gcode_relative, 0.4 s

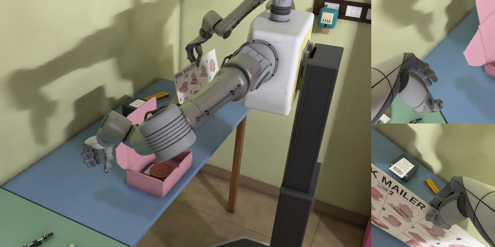R 495 -453 278, -20 1 -98, 98 -9 -20, 0, tips 17 43 134, 24 56 135, 7 56 136, -12 57 130. L 511 383 214, 0 0 -100, -94 33 0, 40, tips 14 -22 134, 25 -79 136, 6 -79 135, -11 -80 131. Base. Camera -160 1329 1051, 31 -80 -51, -92 -38 3

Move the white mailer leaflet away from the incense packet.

T1 G91 G1 X-4.5 Y-0.2 Z19.6 A0.0 B-0.7 C0.1 S0.5
T1 M100 (index) -0.4 -0.4 -0.9
